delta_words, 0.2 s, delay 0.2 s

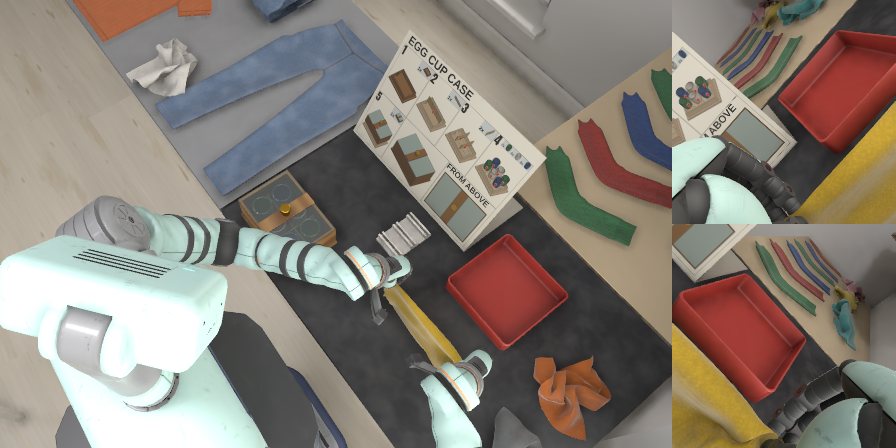R 240 1086 216, -1 100 0, 80 1 60, 0, tips 14 38 102, 18 49 104, 4 48 104. L 111 1086 392, -1 100 0, -80 -1 -59, 0, tips 14 -37 102, 17 -48 104, 4 -48 104. Base. Camera 1228, 0 90 43, 100 0 0

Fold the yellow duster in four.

R right 41 up 2 away 30 tipaway 0 open 1t501511495i499490496m499497499 L right 41 up 3 away 32 tipaway 0t501490495i500507497m499503499
